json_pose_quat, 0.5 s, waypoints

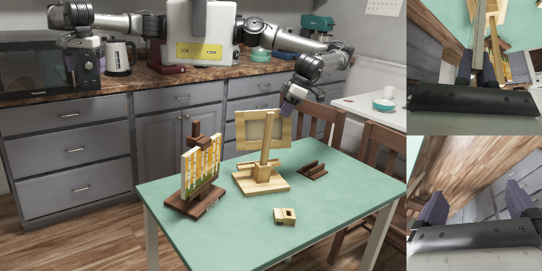R 509 -331 395, 0 0 -100, 0 -100 0, 94. L 447 354 268, 11 -35 -93, 99 6 9, 13. Base. Camera 1500 172 654, -90 -9 -43, -11 99 4
{"right": {"position": [0.509, -0.331, 0.395], "rotation": [0.000, 1.000, 0.000, 0.000], "gripper": 0.094}, "left": {"position": [0.447, 0.354, 0.268], "rotation": [0.162, 0.679, 0.710, -0.090], "gripper": 0.013}, "base": [0.000, 0.000, 0.000]}

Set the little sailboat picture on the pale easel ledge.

{"left": {"position": [0.465, 0.355, 0.247], "rotation": [0.197, 0.550, 0.800, -0.134], "gripper": 0.009}}
